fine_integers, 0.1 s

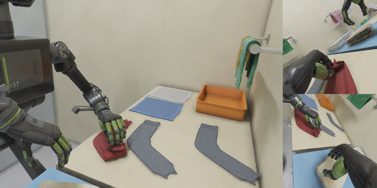R 424 -213 945, 1 0 -100, 70 71 1, 48, tips 15 15 124, 21 78 126, 4 78 125, -13 79 121, -27 81 109. L 460 46 860, 51 -36 -78, -64 45 -62, 10, tips 15 -35 125, 21 -60 127, 3 -62 126, -14 -63 123, -30 -63 111. Base. Camera 800 -518 1293, -36 87 -34, 91 40 5
42404,-21275,94451,11906,28989,123,4818,1504,1511,12412,2094,7837,12552,379,7823,12536,-1267,7861,12114,-2739,8094,10935,45979,4551,85975,-12487,24023,-8371,1040,1495,-3544,12450,2114,-6010,12664,347,-6158,12634,-1367,-6309,12302,-3011,-6284,11108,0,0,0

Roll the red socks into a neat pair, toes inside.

42411,-21280,94444,11906,28994,132,4829,1538,1501,12417,2090,7818,12550,377,7869,12536,-1264,7867,12110,-2755,8115,10944,45687,4722,86613,-12745,24485,-7687,4899,1540,-1406,12376,2114,-8010,12564,447,-7558,12534,-1267,-7509,12202,-2879,-7877,10998,-2,-5,-1
